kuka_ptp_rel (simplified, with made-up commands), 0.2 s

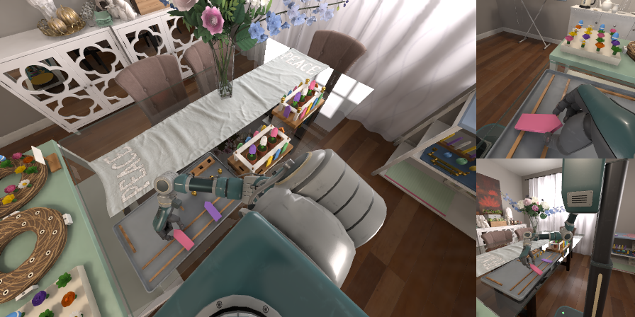R joints 17 11 -41 84 65 -87 -42, 317 80 55, -50 0 -86, 0 100 0, 18, tips 15 24 125, 15 71 126, 6 44 73, -9 40 65, -21 39 58. Torso joints 811. Base. Head -46 60. Camera 99 -50 755, 34 -36 -87, -72 -69 0

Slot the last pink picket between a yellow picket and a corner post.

PTP_REL {A1 1.14, A2 1.39, A3 -1.95, A4 1.42, A5 2.36, A6 0.07, A7 2.75}
GRIP(15.8)
